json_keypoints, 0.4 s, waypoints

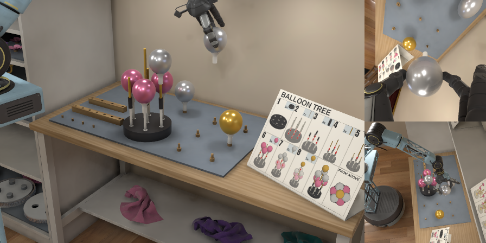R 869 -205 409, 26 -34 -91, 80 60 1, 83, tips 0 -56 176, 30 120 161, 0 50 178, -30 121 161. Camera -535 -1323 910, 67 61 -43, 68 -74 0
{"arm": {"points": [837.6, -164.5, 518.1, 827.5, -235.9, 409.2, 910.0, -173.6, 409.8], "thumb": [0.0, -56.4, 175.9], "index": [30.3, 119.7, 161.5], "middle": [0.0, 50.3, 178.3], "ring": [-30.3, 120.8, 160.6]}}

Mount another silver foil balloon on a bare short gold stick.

{"arm": {"points": [778.9, -102.7, 572.2, 767.3, -172.9, 463.3, 849.6, -115.3, 463.7], "thumb": [0.0, -54.6, 175.9], "index": [30.3, 121.9, 159.3], "middle": [0.0, 48.8, 178.3], "ring": [-30.3, 120.6, 159.6]}}
